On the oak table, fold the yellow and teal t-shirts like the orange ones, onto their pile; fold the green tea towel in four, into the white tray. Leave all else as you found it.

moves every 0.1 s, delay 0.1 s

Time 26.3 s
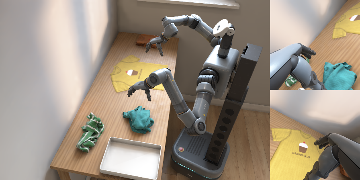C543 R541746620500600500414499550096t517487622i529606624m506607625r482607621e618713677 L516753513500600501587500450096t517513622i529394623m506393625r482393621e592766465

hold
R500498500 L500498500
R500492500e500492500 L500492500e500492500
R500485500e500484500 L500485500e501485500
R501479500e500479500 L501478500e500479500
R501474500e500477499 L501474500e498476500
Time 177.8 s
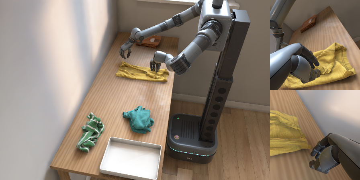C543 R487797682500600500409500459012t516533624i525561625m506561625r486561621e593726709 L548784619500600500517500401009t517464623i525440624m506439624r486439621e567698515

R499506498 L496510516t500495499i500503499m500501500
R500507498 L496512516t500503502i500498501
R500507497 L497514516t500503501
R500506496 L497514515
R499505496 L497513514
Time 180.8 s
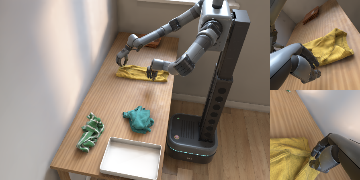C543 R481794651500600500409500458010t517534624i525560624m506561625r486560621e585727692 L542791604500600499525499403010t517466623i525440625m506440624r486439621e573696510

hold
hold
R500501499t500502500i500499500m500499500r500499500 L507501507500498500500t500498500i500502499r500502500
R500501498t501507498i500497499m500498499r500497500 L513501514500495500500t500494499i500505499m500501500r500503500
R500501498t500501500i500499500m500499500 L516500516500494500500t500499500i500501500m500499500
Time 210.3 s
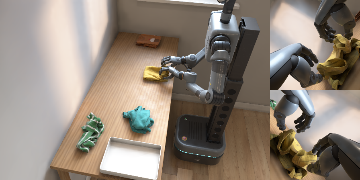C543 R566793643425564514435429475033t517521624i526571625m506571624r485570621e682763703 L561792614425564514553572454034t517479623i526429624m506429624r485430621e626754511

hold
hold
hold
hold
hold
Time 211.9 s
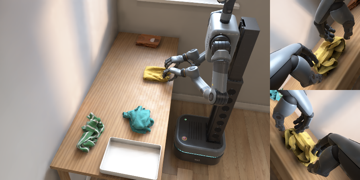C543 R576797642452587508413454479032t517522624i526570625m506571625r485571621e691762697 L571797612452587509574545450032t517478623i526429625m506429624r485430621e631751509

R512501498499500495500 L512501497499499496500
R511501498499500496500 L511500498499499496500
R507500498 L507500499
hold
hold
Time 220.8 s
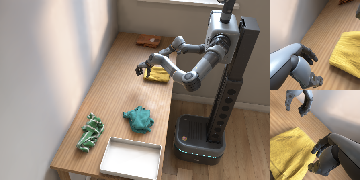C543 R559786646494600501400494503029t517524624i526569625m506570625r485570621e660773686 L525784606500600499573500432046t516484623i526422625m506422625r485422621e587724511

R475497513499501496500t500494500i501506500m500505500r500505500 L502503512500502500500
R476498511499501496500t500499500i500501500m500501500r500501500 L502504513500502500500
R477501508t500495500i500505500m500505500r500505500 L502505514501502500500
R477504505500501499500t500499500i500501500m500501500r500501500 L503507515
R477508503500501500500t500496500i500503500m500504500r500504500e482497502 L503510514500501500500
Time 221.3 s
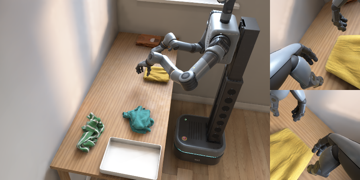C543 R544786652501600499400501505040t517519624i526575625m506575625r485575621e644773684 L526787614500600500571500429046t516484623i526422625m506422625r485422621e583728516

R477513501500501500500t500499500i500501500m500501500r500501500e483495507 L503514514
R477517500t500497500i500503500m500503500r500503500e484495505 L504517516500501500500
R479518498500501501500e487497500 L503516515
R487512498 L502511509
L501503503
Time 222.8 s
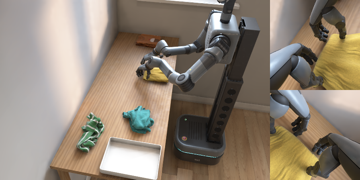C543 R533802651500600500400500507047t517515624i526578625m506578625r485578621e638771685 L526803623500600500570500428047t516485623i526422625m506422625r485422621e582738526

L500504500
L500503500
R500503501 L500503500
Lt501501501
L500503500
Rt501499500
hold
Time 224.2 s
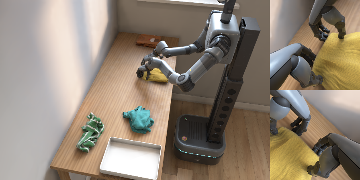C543 R533803651500600499400500507039t517519623i526574624m506576624r485573621e638771685 L526803623500600500570499428038t517479623i526427625m506424624r485427621e582738526

Rt502519496i499490498m500495499r500497500 Lt502482496i499511498m500506499r500504500
Rt502522495i499489498m500494499
Rt502522494i499488498m500493499r500497500 Lt502483496i499509498m500506499r500504500
Rt501510498i499493499m500495500r500496500 L499502500t500493499m500504500r500504500
R500502500t500501501i500497500r500495500 L500503500t500499501i500503500r500505500
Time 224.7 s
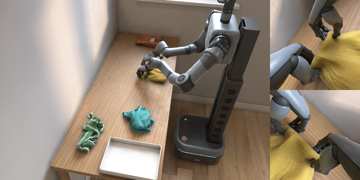C543 R533803651500600500400500507010t518539619i525563623m506569623r485569621e638771685 L526804623500600500570500428013t518463620i525437623m506431623r486432621e582739526

R500502500t500497502i500498500r500494500 Lt499503502i500501501
Rt499495502i500499500 Lt500504502i500500501r500504500
R500503500t499495502i500499501m500499501r500496500 Lt500505502
Rt499494502i500500501 Lt500505502m500501501r500503500
Rt499494502 Lt499505502
Rt499494502i500501500 L500504499t500505501i500500501r500501500
Rt499492502i500502500m500501500r500504500 Lt500506501i500498500m500499500r500496500
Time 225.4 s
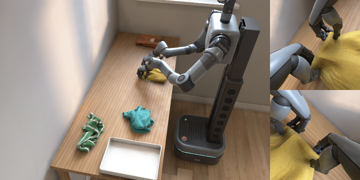C543 R533803651500600499400500507013t518536621i525563624m506567624r486561621e638771685 L526804623500600500570500428015t517466622i525436624m506433625r486439621e582739526

Rt499490502i500505500m500502500r499507500 Lt500508501i500496500m500498500r499493500
Rt499489502r499508500 Lt500508502i500496500r499492500
Rt499489502i500503500 L501503500t500508501i500496500
Rt500489502r500502500 L501503500t500508501i500498500
Rt500494501i500498500m500498500r500498500 Lt500503501i500502500m500502500r500502500
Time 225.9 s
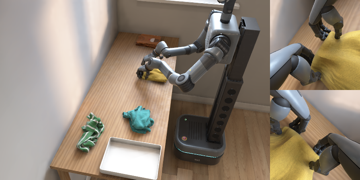C543 R533803651500600499400500507023t517529623i525569625m506569624r485569621e638771685 L526804623500600500570500428026t517473623i526431625m506431625r485431621e582739526

R501503501t500501500i500499500m500499500r500495500 Lt500497500i500502500m500501500r500505500
Rt500506499i500497499m500498499r501494500 Lt501491499i500505499m500502499r501506500
Rt501510498i500495499m500498499 Lt502485497i499507498m500504499
Rt501516496i499491498m500496499r500498500 Lt503478493i499511497m500506498
Rt503522492i499488496m500494498 Lt503479493i499511497m500506498r500502500
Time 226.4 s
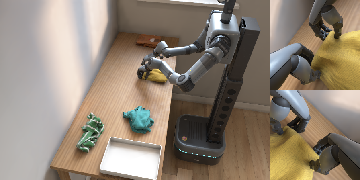C543 R533803651500600500400500507014t517534622i525564624m506566624r486563621e638771685 L526804623500600500570500428014t517465622i525436624m506435624r486437621e582739526

Rt503525489i499486495m500492497r500499500 L499503500t503478490i499514495m500507497r500502500
Rm500492498r500498500 Lt503481492i499513496m500507498r500502500
R500502500t503519492m500493498 L500503500t503483492i499512496r500502500
R499503500t503517493i499488497r500498500 Lt502484494i499511497r500502500
Rt502514494i499489497m500494498r500498500 Lt502486495i499510497m500506499r500502500
Rt502511496i499490498m500495499r500498500 Lt502489496i499508498m500505499
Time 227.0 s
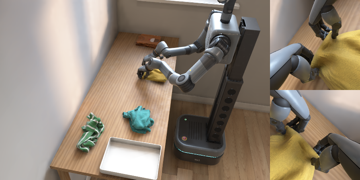C543 R533803651500600500400500507005t517541621i525562624m506563623r486560621e639771685 L526804623500600500570500428005t517460621i525438624m506437624r486441621e583739526

Rt502516494i499488496m500493498r500498500 L499504499t503484493i499512496m500507498r500502500
Rr500498500 Lt502484494
Rt503524489i499483494m500491497 Lt504476489i499516494m500509497
Rt504526487i499482493m500490497 Lt504475487i499517493m500510496
Rm500489496r500499500 L499503500t504474487i499518493
Rt504527486i498481492r500498500
Lr500501500
Lm500511496
Rm500489496 Li498519493
hold
Lt504473487
Ri498480492 L500504499r500501500
Lt504473486
Lt504473486i498520492m500511495
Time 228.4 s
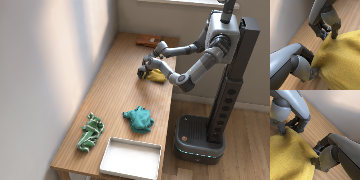C543 R533803651500600500400500507004t517541621i525561624m506562625r487557621e638771685 L526804623500600500570500428004t517459621i525439624m506438624r487443621e583739526

Rm500489495r500499500 Lr500501500
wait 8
R501494500501500502500 L500493499500501503500
R501485500501501505500 L501483499501501506500
R502480500502501508500t504528486 L501476500501500508500
R502478500502500509500 L502475500501500509500t504472486m500512496
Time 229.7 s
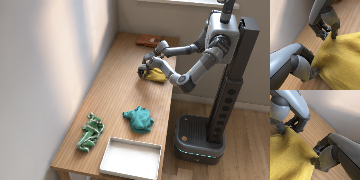C543 R533799651495600501400495508004t517541621i525561624m506562624r487557622e640772685 L526800623494600501569505428004t517459621i525439624m506438624r487444621e584739525

R503478500502500512500 L503476500502500512500
R502479500503500515500r500498499 L502477499503500515500
R502479500503500515500m500488495 L502478499503500515500i498520492m500512495r500501500
R502479499503500515500 L503478500503500515500
R502480500503500516500i498479491 L503479500503500516500t504472485
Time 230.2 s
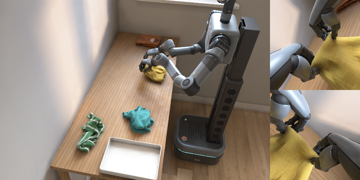C543 R533786651468594506406467507003t517542621i525562625m506562625r487556621e649773687 L526785623467594506565527429004t517459622i525439625m506438625r487445621e591741519

R502480500503500516500 L503479500503501516500m500513494r500501500
R502480500503500515500 L503479500503501515500i498521491
R502479500503500516500e513499504 L502479499503500515500e513506496
R501479500503500516500 L502480499502500516500e512507497
R501480500503500515500 L502479500502500516500e513508498
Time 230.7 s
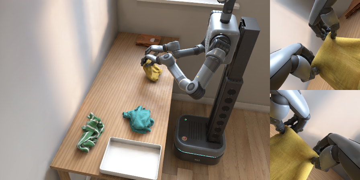C543 R533775651444582510418443504003t517543621i525562625m506563625r487556621e655773688 L527774623444582510555546430003t517458621i525439625m506438625r487445621e597745517

R500479501503500514500 L501478501503500515500e512508499
R500479501502500514500 L500478500503500514500
R499479501502500515500 L499479500503500514500
R498479500503500514500 L498478501503500514500
R496478501503500514500 L497478501502500514500
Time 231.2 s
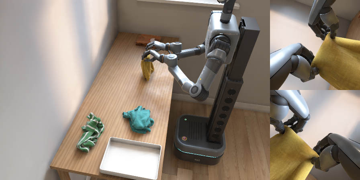C543 R533762652423562514438422500003t517543621i525562625m506563625r487556621e660772688 L526760623422561513539564433003t517458621i525439625m506438625r487445621e604750517

R495477501502500514500 L496477501502501514500
R495478501502500514500 L496478500503501514500
R495478501503500514500 L496478501503500514500
R495478501503500514500 L495478501503500514500e498501502
R495479502502500514500 L495479501503500513500
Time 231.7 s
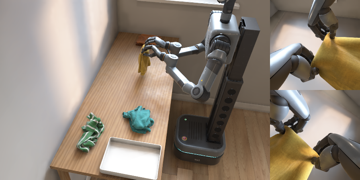C543 R530750652410541516458409497003t517543621i525562625m506563626r487556621e657772691 L524749624410540516522574436003t516458621i525439625m506438625r487445621e606752518

R496487501501500509500 L497487501501500508500
Ri498478491 Lm500513494
R500499500
R501499500 L501499499
hold
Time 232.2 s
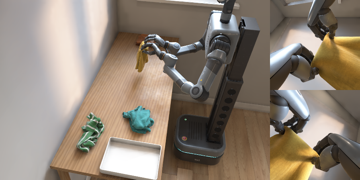C543 R528745652407531517468405496003t517544621i525562625m506563626r487556621e653771695 L523744624406531516515576437003t516458621i525439625m506438625r487445621e605752518

Rm500486494
hold
L500500500
hold
hold
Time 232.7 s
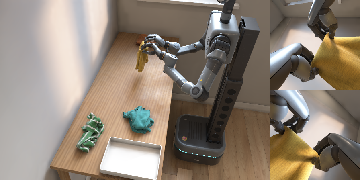C543 R528745652407531517467406496003t517544621i525562625m506563626r487556621e653771695 L523744624406531516515576437003t516458621i525439625m506438625r487445621e605752518

hold
hold
hold
hold
hold
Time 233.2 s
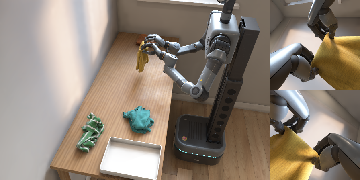C543 R528745652407531517467406496003t517544621i525562625m506563626r487556621e653771695 L522744624406531516515576437003t516458621i525439625m506438625r487445621e605752518

hold
B501500497
B504500488
B509500473
R499501502 L499501502500501500500 B514499458
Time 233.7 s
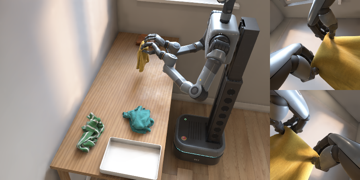C543 R528745655407531519468405496003t517544621i525562625m506563626r487556621e653771695 L522743627407531518513576437003t516458621i525439625m506438625r487445621e603752519

L498501503 B518499447
R499501503 B521499438
L500500502 B523499432
Rt505526486 B525498427
R501499501 B526498424
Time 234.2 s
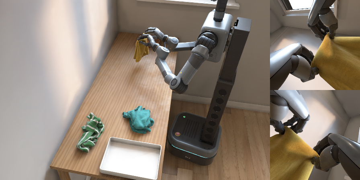C543 R530745687413531539467406504003t516544621i525562625m506563626r487556621e661771699 L518744661413531539499576436003t516458621i525439625m506438625r487445621e576751536

B526498425
B524498431
B522498437
B519499446
R501499498 B515499457
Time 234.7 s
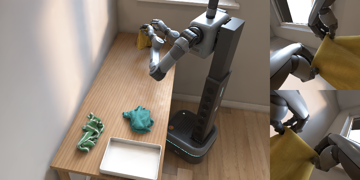C543 R543745727428532561470406513003t516544621i525562625m506563626r487556621e673770701 L524744705428531561481576438003t516458621i525439625m506438625r487446621e542752572

L500499498 B511499467
Rr500498500 B507499480
R500499498 L500499498
L500499497
hold
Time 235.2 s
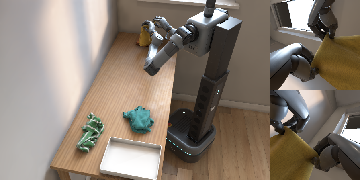C543 R547745735432531566471406515003t516544621i525562625m506563626r487556622e675770701 L527744715432532566477576440003t516458621i525439625m506438625r487446621e536751581

hold
hold
hold
R500500500
hold
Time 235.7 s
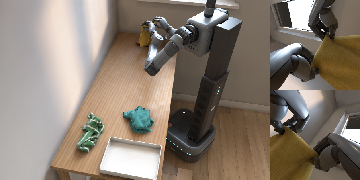C543 R547745735432531566471406515003t516544621i525562625m506563626r487556622e675771701 L527744714432531566477576440003t516458621i525439625m506438625r487446621e536751580

hold
hold
hold
hold
hold
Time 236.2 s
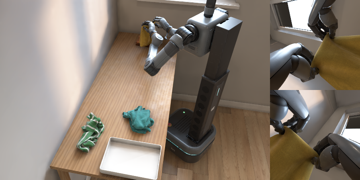C543 R547745734432531566471406515003t516544621i525562625m506563626r487556622e675771701 L527744714432531566477576440003t516458621i525439625m506438625r487446621e536751580

hold
hold
hold
hold
hold
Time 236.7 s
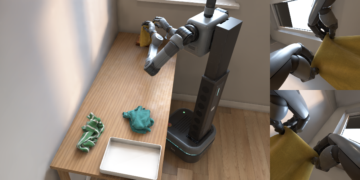C543 R547745734432531566471406515003t516544621i525562625m506563626r487556622e675771701 L527744714432531566477576440003t516458621i525439625m506438625r487446621e536751580

hold
hold
hold
hold
hold
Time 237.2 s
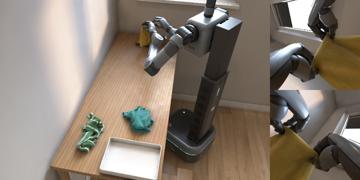C543 R547745734432531566471406515003t516544621i525562625m506563626r487556622e675771701 L527744714432531566477576440003t516458621i525439625m506438625r487446621e536751580

hold
hold
hold
R495500510498497498500 L497499508498497498500
R491500520496494495500 L495499516497494495500
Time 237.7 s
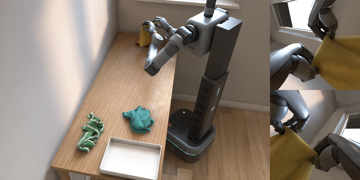C543 R547745735432532566470406515003t516544621i525562625m506563626r487556622e675771701 L526744714432532566477576439003t516458621i525439625m506438625r487446621e536751580

R489500525496493494500 L494500520496493494500
R489500524496493495500 L494500520495493495500
R489499522496493495500 L494500518496493495500
R488499522496493495500 L494500517496493494500
R488499522496493495500 L493500518496492495500
